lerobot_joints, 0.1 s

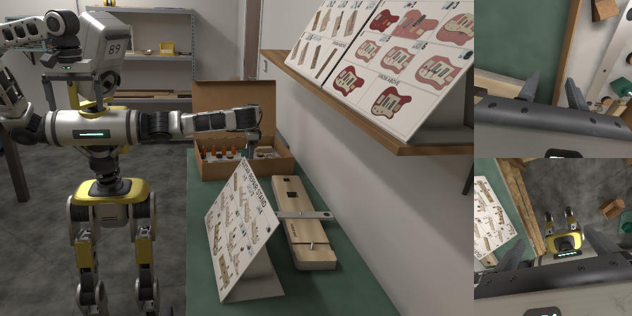R joints 157 6 -104 76 -25 103 -111, 280 22 512, 0 0 -100, 0 -100 0, 110. L joints 132 77 61 89 81 78 -77, -188 599 143, 0 0 -100, -100 0 0, 48. Torso joints 474. Base. Camera 1211 320 783, -90 14 -42, 14 99 4
{"right_j1.pos": 156.6, "right_j2.pos": 6.1, "right_j3.pos": -103.6, "right_j4.pos": 76.1, "right_j5.pos": -24.8, "right_j6.pos": 102.7, "right_j7.pos": -110.6, "right_grip.pos": 100, "left_j1.pos": 132.4, "left_j2.pos": 76.8, "left_j3.pos": 61.0, "left_j4.pos": 88.9, "left_j5.pos": 80.7, "left_j6.pos": 77.6, "left_j7.pos": -77.0, "left_grip.pos": 44, "t1.pos": 474.3, "forward.pos": 0.0, "left.pos": 0.0, "turn_left.pos": 0.0}

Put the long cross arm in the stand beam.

{"right_j1.pos": 157.1, "right_j2.pos": 6.3, "right_j3.pos": -103.4, "right_j4.pos": 76.7, "right_j5.pos": -24.5, "right_j6.pos": 102.6, "right_j7.pos": -110.2, "right_grip.pos": 100, "left_j1.pos": 132.5, "left_j2.pos": 77.5, "left_j3.pos": 60.6, "left_j4.pos": 88.3, "left_j5.pos": 81.1, "left_j6.pos": 78.2, "left_j7.pos": -77.2, "left_grip.pos": 44, "t1.pos": 474.3, "forward.pos": -22.8, "left.pos": 0.0, "turn_left.pos": -0.1}
